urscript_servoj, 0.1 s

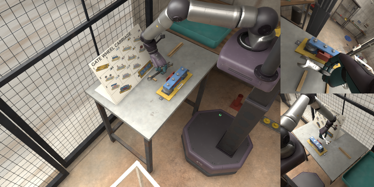R joints -31 83 -26 67 -135 -76 2, 463 157 863, 0 0 -100, -98 20 0, 13, tips 15 33 125, 25 60 126, 6 61 125, -10 42 56, -22 41 51. Torso joints 887. Base. Camera -75 898 1883, 42 -42 -81, -76 -65 -6
servoj([-0.5459, 1.4533, -0.4514, 1.1718, -2.3511, -1.3213, 0.0335])
rq_move(221)
set_thumb([0.015, 0.033, 0.125])
set_index([0.025, 0.060, 0.126])
set_middle([0.006, 0.061, 0.125])
set_ring([-0.010, 0.042, 0.056])
set_little([-0.022, 0.041, 0.051])
set_torso([0.887])
set_base([0.000, 0.000, 0.0000])

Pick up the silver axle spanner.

servoj([-0.5296, 1.3712, -0.4242, 1.3075, -2.2688, -1.2624, 0.1135])
rq_move(253)
set_thumb([0.017, 0.051, 0.119])
set_index([0.022, 0.050, 0.123])
set_middle([0.006, 0.054, 0.122])
set_little([-0.021, 0.041, 0.051])
